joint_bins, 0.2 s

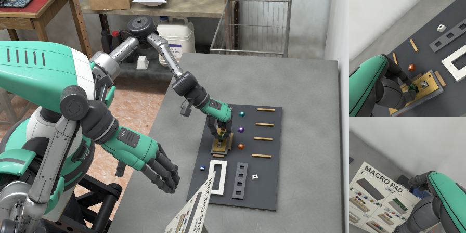R joints 138 54 -62 91 -92 114 -144, 469 -279 387, 0 0 -100, 100 0 0, 96, tips 15 -12 123, 21 106 124, 4 106 125, -13 107 122, -28 104 102. L joints 135 66 -116 125 67 -68 67, 526 213 49, 1 0 -100, -100 -5 -1, 2, tips 15 -35 124, 16 -59 126, 7 -44 66, -10 -42 58, -22 -41 53. Torso joints 147. Base. Camera 743 -859 1077, -25 72 -65, 97 24 -10

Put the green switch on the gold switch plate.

128 128 128 128 128 128 128 255 128 128 128 128 128 128 128 128 128 128 128 128 128 128 128 127 128 128 128 126 129 129 0 128 128 128 128 128 128 128 128 128 128 128 128 128 128 128 128 128 128 128
